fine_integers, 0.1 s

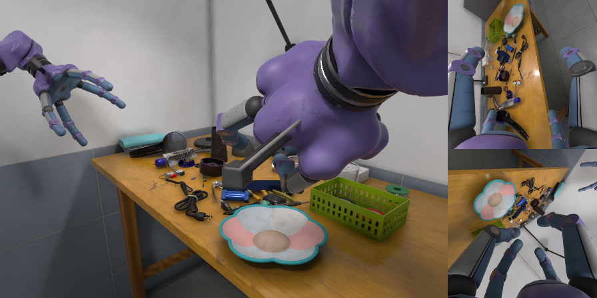R 603 -503 240, 65 54 -54, 51 22 83, 56, tips 0 -20 179, 55 0 179, 0 55 179, -12 0 170. L 707 85 215, 24 -72 -65, -97 -18 -15, 195, tips 0 110 179, 110 0 179, 0 -110 179, -110 0 179. Camera 242 -645 351, 80 52 -29, 54 -84 -2
60341,-50318,24017,12388,21678,12811,5563,0,-1976,17881,5544,-1,17912,0,5547,17912,-1181,-2,16978,70700,8470,21469,18890,-16775,10049,19540,0,10979,17881,10987,0,17877,1,-10987,17877,-10987,2,17877

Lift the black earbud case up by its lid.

61249,-49703,23536,12782,20047,13585,5533,0,-1978,17886,5563,0,17930,0,5564,17931,-177,-1,16264,70723,8508,21443,18897,-16778,10047,19540,0,10979,17881,10987,0,17877,1,-10987,17877,-10987,2,17877
